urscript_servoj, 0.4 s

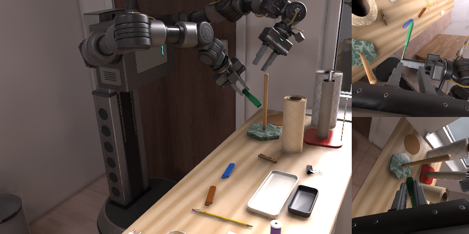R joints 110 27 -107 109 -41 -3 38, 577 -38 994, 34 54 -77, 57 53 63, 17. L joints 112 -9 -135 29 -53 93 -63, 628 -8 1085, -34 -54 -77, -51 -58 64, 34. Torso joints 661. Camera 1062 -1145 1409, -54 75 -39, 83 56 -7
servoj([1.9172, 0.4776, -1.8625, 1.8942, -0.7234, -0.0489, 0.6553]) # right
rq_move(215) # right
servoj([1.9515, -0.1593, -2.3587, 0.5071, -0.9170, 1.6145, -1.1018]) # left
rq_move(176) # left
set_torso([0.661])

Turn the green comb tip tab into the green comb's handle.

servoj([1.9778, 0.4351, -1.7773, 1.9882, -0.6708, -0.1536, 0.5236]) # right
rq_move(255) # right
servoj([1.9503, -0.1602, -2.3604, 0.5044, -0.9138, 1.6155, -1.0992]) # left
